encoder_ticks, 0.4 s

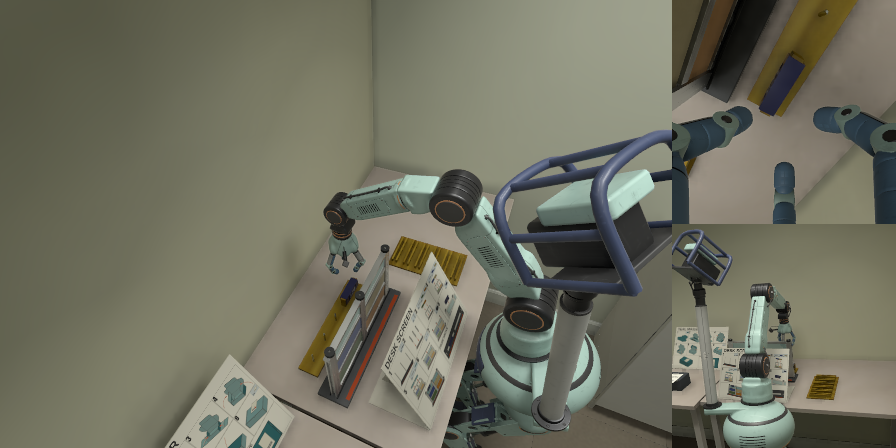R joints 11 23 90 3 58 -3, 498 -96 178, 0 1 -100, 99 -17 0, 53, tips 0 -36 146, 30 17 147, -29 17 147. Torso joints 224. Base. Camera 213 721 1266, 24 -65 -72, -96 -27 -8
2174,2305,3076,2079,2704,2019,53,0,-36,146,30,17,147,-29,17,147,224,0,0,2048

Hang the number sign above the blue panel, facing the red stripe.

2171,2367,3120,2079,2592,2026,55,0,-36,146,30,17,147,-30,18,147,224,0,0,2048
